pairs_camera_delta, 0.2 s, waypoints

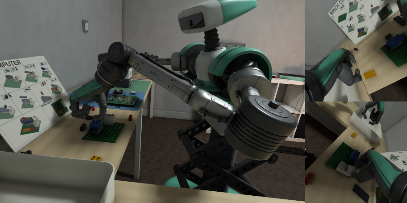R -215 21 827, -6 95 31, -11 31 -95, 9, tips 14 28 124, 16 59 124, 6 45 62, -10 42 56, -22 41 51. L -183 56 553, -6 95 32, 99 10 -10, 11, tips 17 -28 107, 18 -66 108, 6 -43 74, -10 -40 66, -21 -39 59. Base. Camera 379, 6 -95 -31

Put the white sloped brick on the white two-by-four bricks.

R: position x=+1 y=+4 z=+3 rotation rx=+0.2 ry=-0.1 rz=-0.4 grip=-9 thumb thumb_x=+9 thumb_y=+39 thumb_z=-19 index index_x=+6 index_y=-28 index_z=-14 middle middle_x=+0 middle_y=+0 middle_z=+0 ring ring_x=+0 ring_y=+1 ring_z=-1 little little_x=+0 little_y=+0 little_z=+0 | L: position x=+0 y=+0 z=+0 thumb thumb_x=+0 thumb_y=-1 thumb_z=-1 middle middle_x=+0 middle_y=+0 middle_z=-1 ring ring_x=+0 ring_y=+0 ring_z=+0 little little_x=+0 little_y=+0 little_z=+0 | base forward=+0 left=+0 turn_left=+0.0
